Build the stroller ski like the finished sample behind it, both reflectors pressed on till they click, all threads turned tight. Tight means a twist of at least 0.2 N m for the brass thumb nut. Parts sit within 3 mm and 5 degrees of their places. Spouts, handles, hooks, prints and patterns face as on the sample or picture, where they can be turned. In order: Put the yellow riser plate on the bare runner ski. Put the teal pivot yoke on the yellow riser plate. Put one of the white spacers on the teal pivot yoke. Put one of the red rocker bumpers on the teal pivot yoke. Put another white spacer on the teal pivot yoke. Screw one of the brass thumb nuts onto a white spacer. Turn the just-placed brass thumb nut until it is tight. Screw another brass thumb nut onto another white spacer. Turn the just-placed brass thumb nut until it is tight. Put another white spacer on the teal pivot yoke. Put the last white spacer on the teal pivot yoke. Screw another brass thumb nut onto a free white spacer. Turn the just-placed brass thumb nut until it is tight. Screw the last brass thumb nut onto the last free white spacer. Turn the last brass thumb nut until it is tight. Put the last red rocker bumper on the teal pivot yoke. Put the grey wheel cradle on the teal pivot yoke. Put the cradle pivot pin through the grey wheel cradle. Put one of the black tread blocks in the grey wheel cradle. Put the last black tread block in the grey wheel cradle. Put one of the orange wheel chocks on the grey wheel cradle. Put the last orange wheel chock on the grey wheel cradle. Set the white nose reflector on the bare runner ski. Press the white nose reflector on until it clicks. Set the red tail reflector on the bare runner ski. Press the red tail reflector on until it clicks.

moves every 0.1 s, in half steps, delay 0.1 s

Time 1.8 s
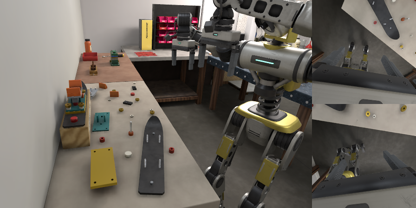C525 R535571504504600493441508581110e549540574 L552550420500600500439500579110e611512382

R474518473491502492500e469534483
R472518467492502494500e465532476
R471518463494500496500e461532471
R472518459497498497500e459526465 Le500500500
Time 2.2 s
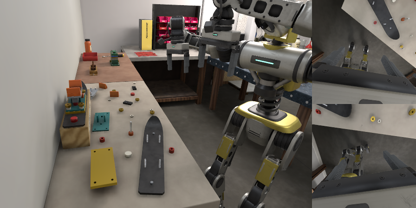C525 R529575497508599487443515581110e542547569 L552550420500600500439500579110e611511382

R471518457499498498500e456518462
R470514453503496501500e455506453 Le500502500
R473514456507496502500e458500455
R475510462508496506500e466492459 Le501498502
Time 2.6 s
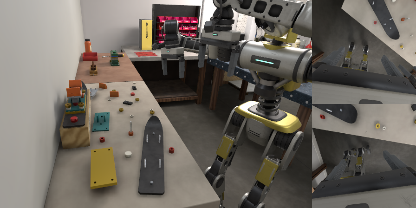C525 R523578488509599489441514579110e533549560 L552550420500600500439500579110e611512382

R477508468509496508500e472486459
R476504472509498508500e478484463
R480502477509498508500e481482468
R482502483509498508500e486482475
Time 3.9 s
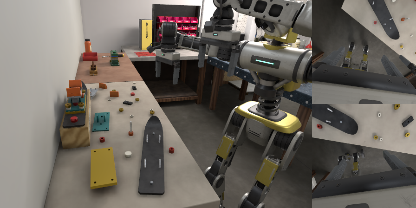C525 R516579480500600500438500579110e526543549 L552550420500600500439500579110e611511383

B500500478
B500500465
L499500503 B500500453
R501500502 B500500443
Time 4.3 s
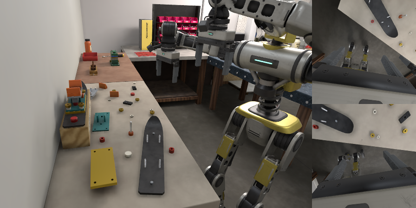C525 R516579489500600500445500583110e533543559 L548550426500600500445500583110e602511385

B500500435
R501500502 B500500428
R501500502 B500500424
L501500502 B500500423
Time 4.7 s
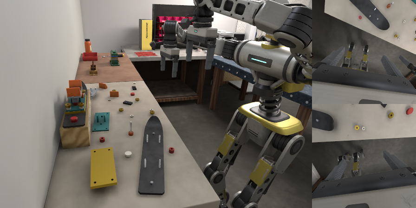C525 R521579513500600500462500593110e553543579 L539550445500600500463500593110e584511394

B500500425
B500500428
B500500433
B500500441
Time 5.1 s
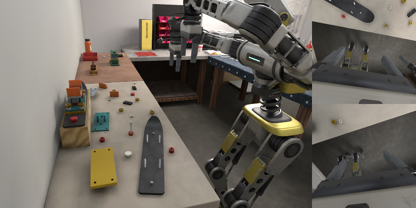C525 R532579537500600500484500599110e577543594 L534550467500600500484500599110e567511408

B500500451
R499500498 L499500498 B500500462
B500500474
R497500499 B500500488
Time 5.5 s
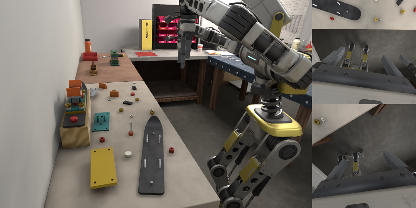C525 R542579551500600500498500600110e592543600 L534550481500600500498500600110e559511416

R497500497 L499500496 B505500497
B515500501
B529500501
B542500500
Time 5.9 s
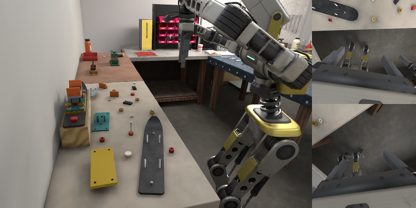C525 R538579551499600500499500600110e586543600 L530549482499600500499500600110e553511416

B552500499
B559500500
B562500500
B562500500
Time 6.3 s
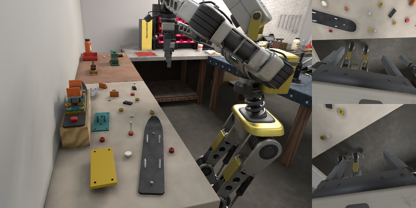C525 R515579551500600500499500600110e561543600 L507550482500600500499500600110e528511416

B558500500
B552500500
B542500500
B530500500
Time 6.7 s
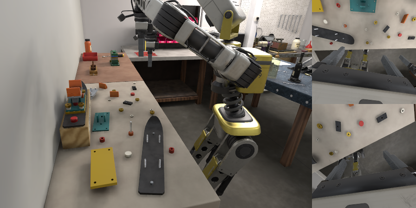C525 R490579551500600500499500600110e538543600 L482550482500600500499500600110e505511416

L504498501 B517500500
R504498501 B505500503
B499500513
B498500529
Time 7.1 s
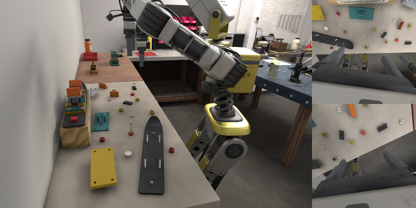C525 R484579551500600500498500600110e533543599 L476550481500600500498500600110e502511415

B500500545
R497500497 L497502497 B501500557
L499500496 B501500565
R499500498 B500500570
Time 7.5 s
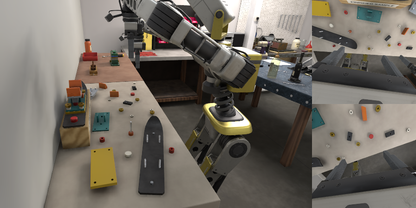C525 R475579537500600500484500599110e513543591 L477550467500600500484500599110e513511403

B500500570
B500500566
B500500558
B500500547
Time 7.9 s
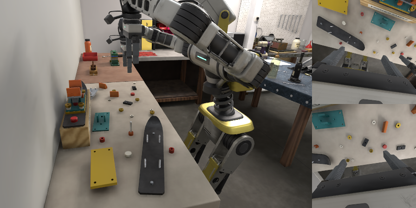C525 R464579514500600500464500593110e492543576 L481550446500600500465500594110e529511392

B500500532
R501500502 B500500515
R501500504 L499500504
hold
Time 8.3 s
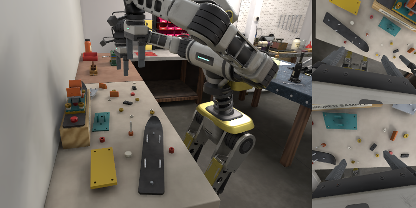C525 R462579505500600500457500590110e487543570 L484550438500600500457500590110e534511389

hold
hold
R499500517 L493518483500488500500
R496500541 L484538463500474500500
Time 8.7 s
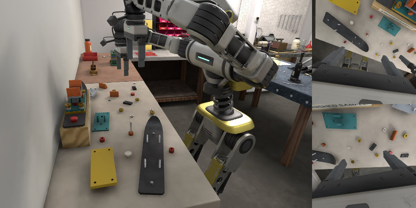C525 R462579506500600500457500590110e488543572 L484550439500600500457500590110e534512389

R494500571 L472560433500452500500
R492500593 L463574407500432500500
R494500590 L456582390500420500500
R495500569 L452584385500416500488e510536461
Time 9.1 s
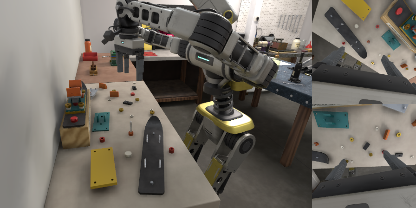C525 R461579522500600500457500590110e499546582 L477564423500600500425500566110e535520380

R496500539 L452584383500416500500e507536470
R499500515 L452582385500416500500e501538479
L456584390500420500500e493546485
L459582400498428501500
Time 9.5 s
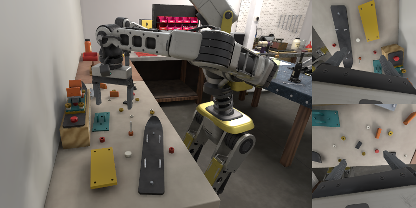C525 R460579529500600500457500590110e502547584 L467582398501600501400501508098e535528375

L470582428498448501500
L480582458499468503500
L491584484499486503500
L496582495
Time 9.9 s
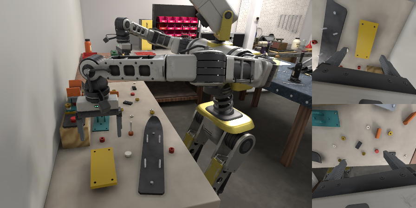C525 R460579529500600500457500590110e502547584 L462600384500600500403500474098e533539374

L498574501e494532502
L498562501e497524503
L501538502
L501518502
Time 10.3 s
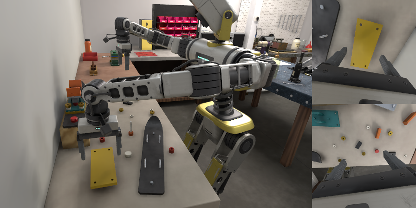C525 R460579529500600500457500590110e502546584 L462615384500600500403500474098e532545375

hold
hold
L500498500
hold
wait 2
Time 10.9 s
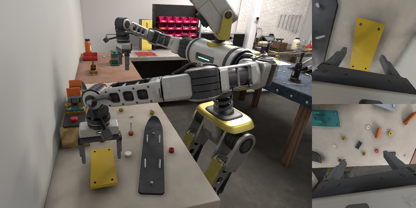C525 R460579529500600500457500590110e502546584 L462616384500600500403500474098e532545375

L500512500
L500526500502500499500
L500534500
L500534500
L500522500
